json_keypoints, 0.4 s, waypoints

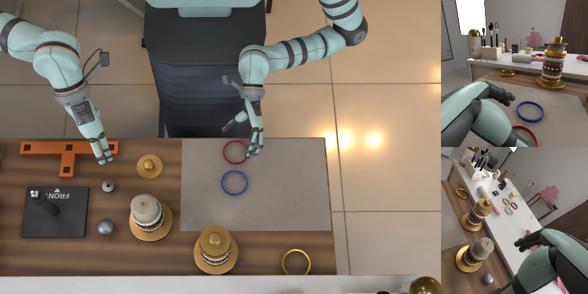R 444 -207 313, 0 0 -100, 94 34 0, 81, tips 13 -10 103, 18 89 104, 3 90 105. L 352 80 64, 51 -55 -66, -78 -63 -8, 81, tips 13 7 104, 17 -87 105, 3 -87 105. Base. Camera 848 33 1283, -37 0 -93, 1 100 0
{"right": {"points": [444.5, -207.0, 432.6, 397.2, -224.0, 312.6, 491.7, -189.5, 312.6], "thumb": [12.7, -10.4, 103.3], "index": [17.8, 89.1, 104.3], "middle": [3.4, 89.7, 105.3]}, "left": {"points": [291.0, 146.0, 143.4, 312.8, 48.7, 59.8, 390.9, 111.6, 67.5], "thumb": [13.1, 7.4, 104.1], "index": [17.5, -86.8, 105.0], "middle": [3.2, -86.5, 105.2]}, "base": [0.0, 0.0, 0.000]}

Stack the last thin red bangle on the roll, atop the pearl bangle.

{"right": {"points": [444.3, -207.1, 432.3, 397.6, -225.0, 312.2, 491.9, -190.2, 312.4], "thumb": [12.6, -10.3, 103.3], "index": [17.8, 89.0, 104.3], "middle": [3.4, 89.6, 105.3]}, "left": {"points": [269.1, 165.6, 137.9, 294.2, 69.2, 54.3, 370.1, 134.8, 61.9], "index": [17.4, -86.8, 105.3], "middle": [3.3, -87.0, 105.1]}, "base": [0.0, 0.2, 0.001]}
